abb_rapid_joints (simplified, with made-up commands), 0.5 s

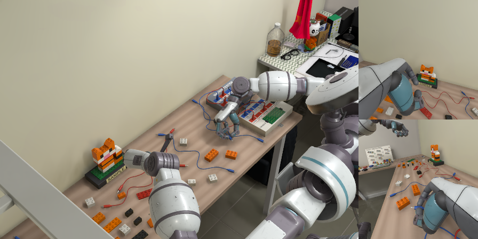R joints 78 49 -60 98 113 -67 -17, 608 -108 30, -57 31 -77, 47 88 1, 0, tips 24 44 133, 27 69 135, 9 56 79. L joints 144 93 -109 128 67 -54 85, 637 399 277, 29 -50 -82, -87 -50 0, 6, tips 24 -39 134, 26 -77 136, 8 -54 93. Torso joints 422. Camera -244 1157 1560, 50 -54 -68, -74 -67 -1
T_ROB_R: MoveAbsJ [78.0,49.4,-60.4,97.9,113.4,-67.2,-16.7], v10, fine, tool0;
T_ROB_R: g_MoveTo 0.0;
T_ROB_R: Set_thumb [24.4,44.1,133.0];
T_ROB_R: Set_index [27.5,69.4,135.4];
T_ROB_R: Set_middle [9.0,55.5,78.5];
T_ROB_L: MoveAbsJ [144.4,93.5,-108.9,128.3,67.0,-53.5,84.9], v10, fine, tool0;
T_ROB_L: g_MoveTo 6.4;
T_ROB_L: Set_thumb [24.2,-39.0,133.8];
T_ROB_L: Set_index [26.4,-77.2,135.6];
T_ROB_L: Set_middle [8.2,-54.3,93.1];
Set_torso [422.0];

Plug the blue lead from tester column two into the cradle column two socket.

T_ROB_R: MoveAbsJ [78.8,50.5,-60.0,99.9,112.1,-66.8,-14.9], v30, fine, tool0;
T_ROB_R: g_MoveTo 0.1;
T_ROB_R: Set_thumb [24.7,48.2,131.0];
T_ROB_R: Set_index [28.2,65.3,133.3];
T_ROB_R: Set_middle [9.0,55.6,78.6];
T_ROB_L: MoveAbsJ [144.4,93.5,-108.9,128.4,67.0,-53.6,84.9], v10, fine, tool0;
T_ROB_L: g_MoveTo 6.3;
T_ROB_L: Set_thumb [24.6,-38.1,133.8];
T_ROB_L: Set_index [26.3,-77.0,135.6];
T_ROB_L: Set_middle [8.0,-54.6,93.0];
